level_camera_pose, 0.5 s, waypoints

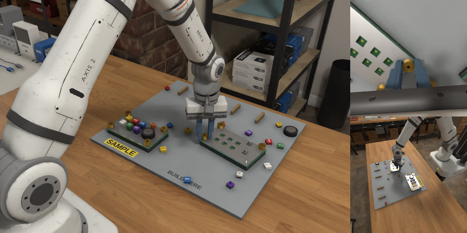R 87 608 790, 1 100 0, -100 1 -7, 20. Base. Camera 1508, 0 57 82, 100 0 0
R522652448501600500400501493020 B500500500

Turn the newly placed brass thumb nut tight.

R522652448501600500411501545035
